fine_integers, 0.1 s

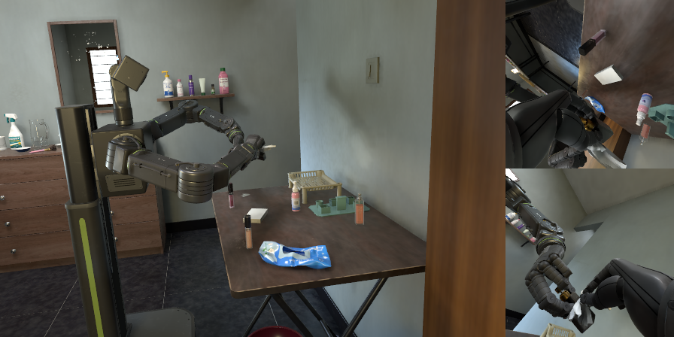R 527 8 998, 38 77 -52, 28 43 86, 0, tips 13 34 105, 14 46 106, 5 36 58, -8 35 51, -18 34 46. L 523 28 972, 74 -65 -20, 64 56 52, 14, tips 14 -24 105, 20 -51 105, 6 -50 106, -9 -36 47, -18 -35 43. Base. Camera 297 -1436 1252, 14 97 -22, 99 -16 -6
52675,837,99836,6650,24864,14235,0,1267,3428,10505,1352,4566,10615,530,3635,5781,-834,3481,5126,-1787,3386,4628,52313,2787,97212,10625,14209,-1122,1368,1433,-2427,10456,2022,-5078,10545,582,-5032,10585,-871,-3614,4732,-1830,-3503,4318,0,0,0

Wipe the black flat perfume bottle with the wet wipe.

53699,116,99751,6673,24864,14235,0,1282,4109,10292,1473,3719,10397,528,3635,5824,-842,3500,5122,-1754,3386,4618,52308,2744,97267,10627,14200,-1123,0,1327,-4330,9843,1843,-4068,10202,492,-4083,10145,-899,-3557,4696,-1777,-3419,4372,1,12,0
